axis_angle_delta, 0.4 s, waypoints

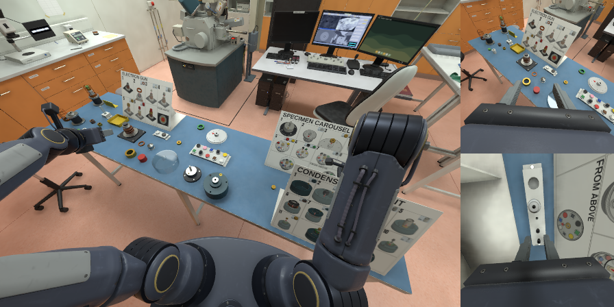R 433 -423 73, 0 0 -100, 95 -31 -1, 26. L 413 524 331, 77 28 -58, 35 -94 0, 66. Base. Camera 48 8 728, 63 7 -77, 11 -99 0

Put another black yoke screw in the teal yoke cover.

right position: 0.3 0.4 -3.6; rotation: 0.05 -1.00 0.02 0.5
left position: 0.0 0.0 0.0
base: 0.0 0.0 0.0
